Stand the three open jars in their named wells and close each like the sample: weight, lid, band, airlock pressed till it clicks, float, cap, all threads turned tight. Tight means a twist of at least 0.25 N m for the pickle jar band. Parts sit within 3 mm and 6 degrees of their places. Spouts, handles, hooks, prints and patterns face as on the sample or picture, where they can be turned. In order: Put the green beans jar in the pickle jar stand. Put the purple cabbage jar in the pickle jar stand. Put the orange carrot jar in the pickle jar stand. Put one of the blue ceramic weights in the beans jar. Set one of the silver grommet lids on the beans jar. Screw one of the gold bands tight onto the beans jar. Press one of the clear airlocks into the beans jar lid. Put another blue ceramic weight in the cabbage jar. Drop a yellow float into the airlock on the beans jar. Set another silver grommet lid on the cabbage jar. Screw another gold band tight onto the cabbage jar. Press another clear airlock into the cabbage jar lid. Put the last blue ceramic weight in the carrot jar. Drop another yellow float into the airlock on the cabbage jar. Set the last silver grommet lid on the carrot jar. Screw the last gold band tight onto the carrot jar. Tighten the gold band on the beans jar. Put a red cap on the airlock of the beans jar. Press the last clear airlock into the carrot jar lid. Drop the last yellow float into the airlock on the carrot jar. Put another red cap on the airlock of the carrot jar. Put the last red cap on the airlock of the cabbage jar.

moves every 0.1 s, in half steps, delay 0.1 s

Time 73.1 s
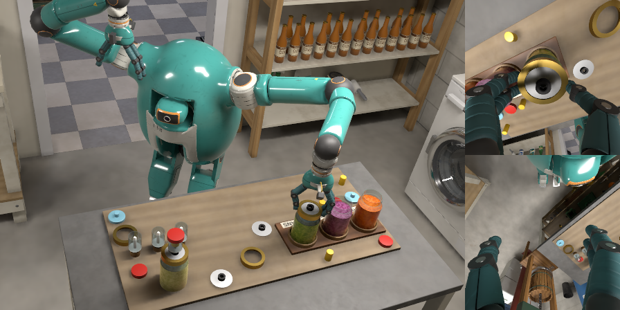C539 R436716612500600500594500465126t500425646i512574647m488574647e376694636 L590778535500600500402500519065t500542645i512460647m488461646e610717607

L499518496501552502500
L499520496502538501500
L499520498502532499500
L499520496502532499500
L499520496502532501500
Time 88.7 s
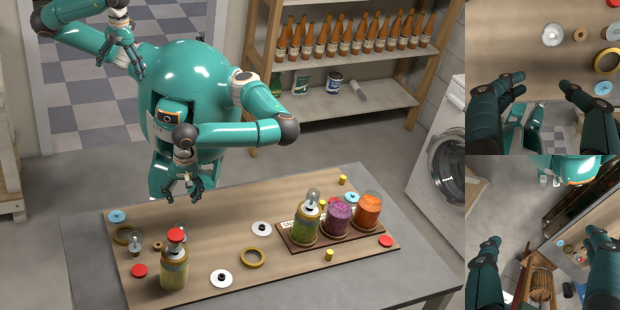C539 R436716612499600500594500465126t500425646i512574647m488574647e376694636 L487784541502600500403501476051t500535646i512466646m488467646e559727560

L402542508501498502500
L400540508
L402540506499500502500
L400538506
L402534506
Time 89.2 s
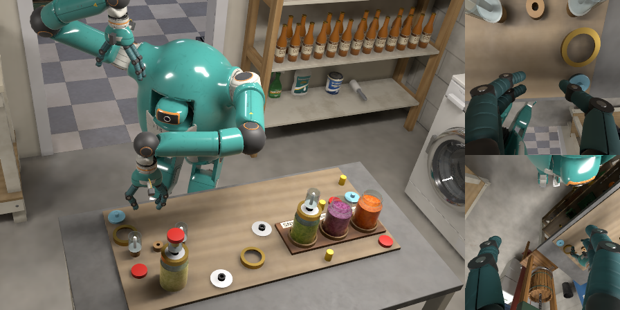C539 R436716612499600500594500465126t500425646i512574647m488574647e376694636 L461795543501600500403501476051t500535646i512466646m488467646e534734557

L412526507
L428520504
L447514503
L463508502501500502500
L482504501
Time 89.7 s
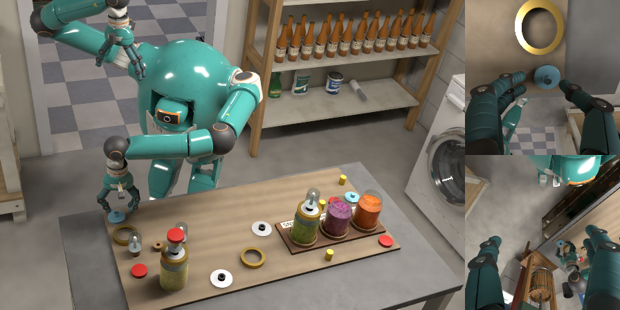C539 R436716612500600500594500465126t500425646i512574647m488574647e376694636 L443800544500600500403500476051t500535646i512466646m488467646e516738560

hold
hold
hold
hold
L497500503t500495500i500504500m500504500
L493502504i500505500
